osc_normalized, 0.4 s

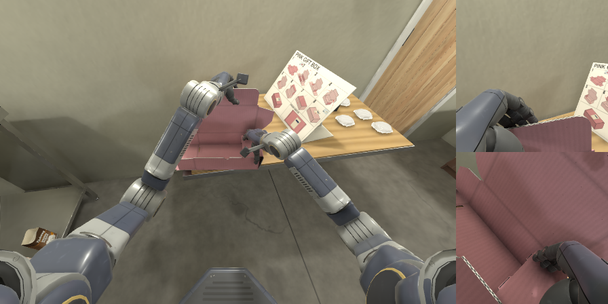R 578 -92 844, 20 6 -98, 92 32 21, 96, tips 16 -12 122, 21 106 124, 2 106 125, -12 105 123, -28 104 102. L 655 -25 1047, 46 -48 -75, -89 -17 -43, 40, tips 15 -19 125, 21 -74 125, 4 -75 125, -12 -74 122, -28 -77 109. Base. Head 0 49. Camera 110 1 1365, 66 0 -75, 0 -100 0

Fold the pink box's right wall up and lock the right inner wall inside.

[0.009, -0.074, 0.040, 0.033, -0.135, -0.300, -0.74, -0.007, 0.003, 0.002, 0.000, 0.000, 0.000, 0.000, 0.000, 0.000, -0.002, 0.024, -0.009, 0.000, 0.000, 0.000, -0.002, -0.004, 0.001, 0.000, 0.000, 0.000, 0.16, 0.000, 0.000, 0.000, 0.000, 0.000, 0.000, 0.000, 0.000, 0.000, 0.000, 0.000, 0.000, 0.000, 0.000, 0.000, 0.000, 0.000, 0.000, 0.000, 0.000]
